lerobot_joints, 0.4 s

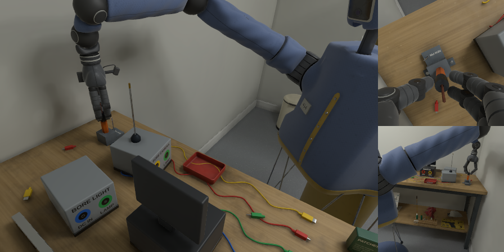R joints 120 15 -116 68 -84 35 30, 919 -90 126, -3 5 -100, -31 95 5, 24, tips 0 -24 176, 15 23 178, -15 23 178. Torso joints 467. Base. Camera 715 666 552, -13 -83 -55, -99 13 3
{"j1.pos": 119.5, "j2.pos": 14.9, "j3.pos": -115.6, "j4.pos": 67.6, "j5.pos": -84.4, "j6.pos": 35.3, "j7.pos": 30.1, "grip.pos": 16, "thumb_x.pos": 0.0, "thumb_y.pos": -23.9, "thumb_z.pos": 176.4, "index_x.pos": 15.2, "index_y.pos": 23.0, "index_z.pos": 177.7, "middle_x.pos": -15.2, "middle_y.pos": 22.5, "middle_z.pos": 178.2, "t1.pos": 466.7, "forward.pos": 0.0, "left.pos": 0.0, "turn_left.pos": 0.0}

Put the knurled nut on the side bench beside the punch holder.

{"j1.pos": 118.9, "j2.pos": 16.8, "j3.pos": -112.5, "j4.pos": 70.6, "j5.pos": -84.2, "j6.pos": 31.0, "j7.pos": 75.1, "grip.pos": 16, "thumb_x.pos": 0.0, "thumb_y.pos": -23.8, "thumb_z.pos": 176.2, "index_x.pos": 15.2, "index_y.pos": 23.1, "index_z.pos": 177.6, "middle_x.pos": -15.2, "middle_y.pos": 22.6, "middle_z.pos": 178.1, "t1.pos": 466.9, "forward.pos": 0.0, "left.pos": 0.0, "turn_left.pos": 0.0}
